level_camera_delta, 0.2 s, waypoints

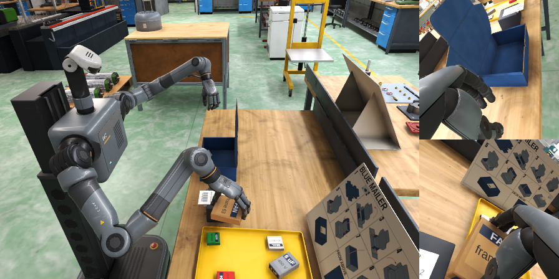R 47 711 695, 0 100 -1, 95 0 -31, 96, tips 15 -15 121, 29 107 123, 6 101 125, -17 101 121. L -33 649 1380, -12 99 1, -54 -8 84, 34, tips 17 -22 124, 26 -72 125, 6 -72 125, -15 -73 121. Base. Camera 843, -2 53 85, 100 4 0

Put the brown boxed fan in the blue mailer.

R440504631500495500492t502521505i499489504m500494500r500498500 L500500500500501500501t500500500i500500500m500500500r500500500
